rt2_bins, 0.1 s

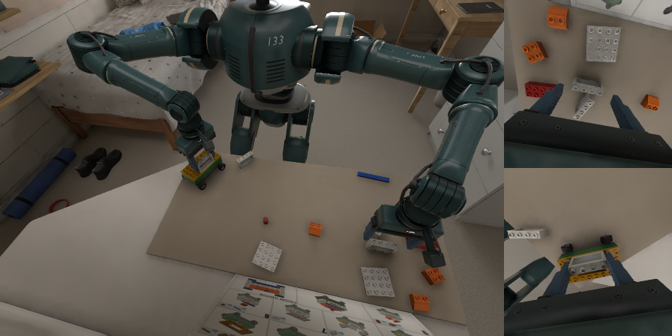R 362 -110 97, 0 0 -100, 95 -32 0, 63. L 458 438 77, 0 0 -100, 7 -100 0, 88. Base. Camera 744 225 653, -56 -25 -79, -32 95 -7

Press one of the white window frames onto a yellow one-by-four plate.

0 128 128 128 128 128 128 132 128 128 128 128 128 128 51 128 128 128
